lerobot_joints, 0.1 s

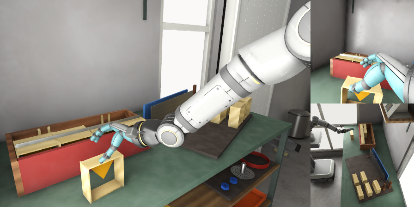R joints 25 40 29 104 -42 -27 56, 630 108 146, 35 64 -68, 93 -17 32, 64, tips 13 1 105, 20 77 105, 5 78 105. Torso joints 585. Base. Camera 158 300 428, 74 -60 -30, -62 -78 2
{"j1.pos": 24.5, "j2.pos": 39.6, "j3.pos": 28.6, "j4.pos": 104.2, "j5.pos": -42.3, "j6.pos": -27.3, "j7.pos": 56.0, "grip.pos": 79, "thumb_x.pos": 12.6, "thumb_y.pos": 1.0, "thumb_z.pos": 104.8, "index_x.pos": 20.4, "index_y.pos": 77.0, "index_z.pos": 105.5, "middle_x.pos": 5.4, "middle_y.pos": 77.6, "middle_z.pos": 105.2, "t1.pos": 584.8, "forward.pos": 0.0, "left.pos": 0.0, "turn_left.pos": 0.0}

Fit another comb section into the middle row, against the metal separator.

{"j1.pos": 23.1, "j2.pos": 37.2, "j3.pos": 29.9, "j4.pos": 100.4, "j5.pos": -48.7, "j6.pos": -12.0, "j7.pos": 57.0, "grip.pos": 80, "thumb_x.pos": 12.6, "thumb_y.pos": 0.7, "thumb_z.pos": 104.6, "index_x.pos": 20.3, "index_y.pos": 77.2, "index_z.pos": 105.4, "middle_x.pos": 5.4, "middle_y.pos": 78.0, "middle_z.pos": 105.0, "t1.pos": 584.8, "forward.pos": 0.2, "left.pos": -0.1, "turn_left.pos": 0.0}
